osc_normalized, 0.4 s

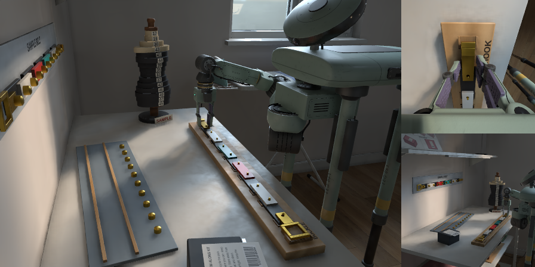R 425 -319 49, 0 0 -100, -100 -1 0, 33. Base. Camera 809 947 514, -26 -89 -37, -96 27 2

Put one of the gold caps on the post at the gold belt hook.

[0.127, 0.035, 0.190, -0.011, -0.003, -0.001, 0.55, 0.000, 0.000, 0.000]
